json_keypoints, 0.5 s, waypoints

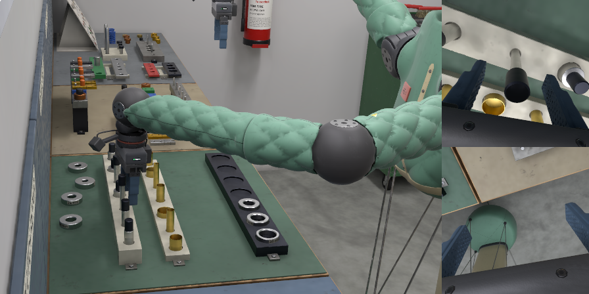R 623 -401 304, 0 0 -100, 0 -100 0, 110. L 909 204 75, 4 0 -100, 22 -98 1, 66. Base. Camera 922 1613 737, -15 -92 -36, -99 14 5
{"right": {"points": [623.3, -400.9, 424.4, 623.0, -335.7, 304.5, 623.1, -465.7, 304.3]}, "left": {"points": [904.1, 203.5, 194.6, 918.7, 161.9, 74.9, 899.8, 246.2, 74.5]}, "base": [0.0, 0.0, 0.000]}

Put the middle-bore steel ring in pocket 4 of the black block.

{"right": {"points": [623.1, -400.9, 424.6, 622.8, -335.8, 304.7, 622.9, -465.8, 304.6]}, "left": {"points": [1023.3, 210.7, 169.6, 1040.6, 170.6, 49.8, 1018.2, 254.0, 49.8]}}
